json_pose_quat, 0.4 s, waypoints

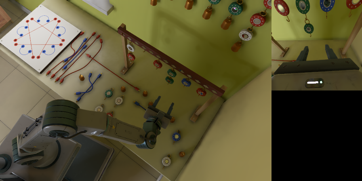R 512 -437 199, 93 -3 -37, -4 -100 -2, 58. Base. Camera 188 -454 1131, 32 17 -93, 45 -90 -1
{"arm": {"position": [0.512, -0.437, 0.199], "rotation": [0.001, 0.827, -0.022, 0.561], "gripper": 0.058}, "base": [0.000, 0.000, 0.000]}

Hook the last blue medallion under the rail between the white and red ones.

{"arm": {"position": [0.469, -0.491, 0.158], "rotation": [-0.046, 0.934, -0.005, 0.355]}}
